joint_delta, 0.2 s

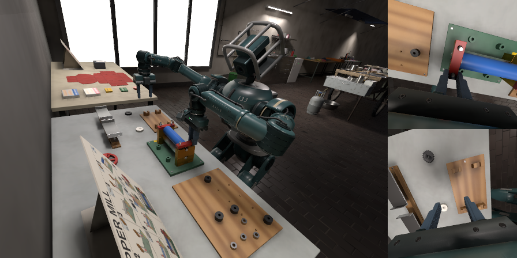R joints 132 66 -115 97 -73 102 -60, 427 -380 160, 0 -1 -100, -100 1 0, 55. L joints 102 30 -83 108 104 -98 79, 394 77 114, 0 0 -100, 0 -100 0, 19. Torso joints 267. Base. Camera 790 593 522, -53 -70 -48, -82 56 11

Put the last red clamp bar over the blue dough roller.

L495501497504494504501481 B500500500
